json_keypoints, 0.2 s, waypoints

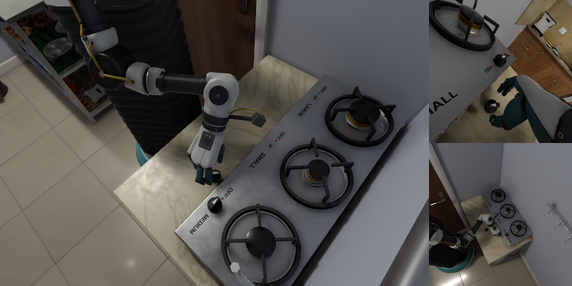R 351 -496 52, 0 0 -100, -33 -94 0, 54, tips 15 13 124, 24 82 126, 6 82 126, -10 40 66, -22 40 59. Base. Camera 461 -792 683, -16 51 -84, 98 15 -9
{"arm": {"points": [351.6, -495.8, 172.4, 363.2, -460.7, 52.4, 338.9, -530.6, 52.4], "thumb": [15.2, 12.6, 124.5], "index": [23.5, 81.5, 125.6], "middle": [6.0, 81.6, 125.8], "ring": [-9.7, 40.4, 65.9], "little": [-21.6, 39.6, 59.1]}, "base": [0.0, 0.0, 0.000]}

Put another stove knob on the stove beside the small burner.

{"arm": {"points": [351.7, -495.8, 150.9, 361.4, -465.9, 30.9, 340.8, -525.2, 30.9], "thumb": [15.2, 18.6, 124.5], "index": [23.5, 76.5, 125.6], "middle": [6.0, 75.6, 125.8], "ring": [-9.7, 40.3, 65.1], "little": [-21.4, 39.6, 58.9]}, "base": [0.1, 0.0, 0.000]}
